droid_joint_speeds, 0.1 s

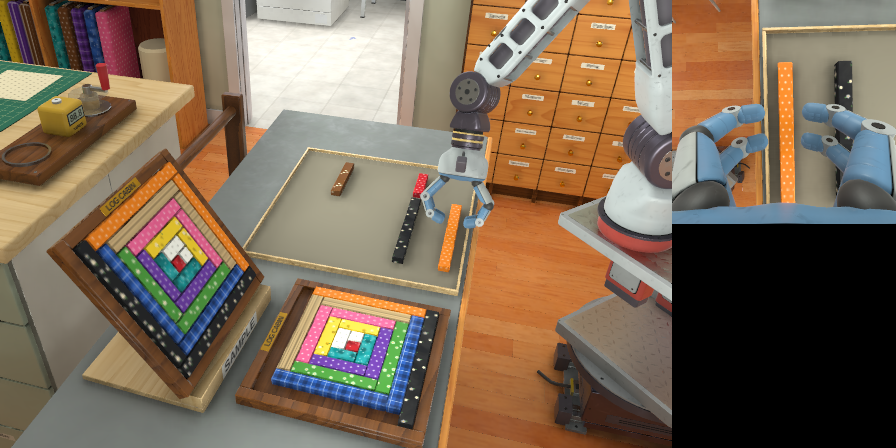R joints 29 15 130 45 36 -21, 739 -115 57, 31 30 -90, 71 -71 0, 36, tips 18 -26 131, 18 26 131, -18 26 131, -18 -26 131. Torso joints 290. Base. Camera 1444 629 758, -42 -70 -58, -87 50 2

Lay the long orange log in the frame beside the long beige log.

[0.01, 0.01, 0.01, 0.01, -0.01, -0.03, 0.71, 0.000, 0.000, 0.000, 0.000, 0.000, 0.000, 0.000, 0.000, 0.000, 0.000, 0.000, 0.000, 0.000, 0.000, 0.000, 0.00]
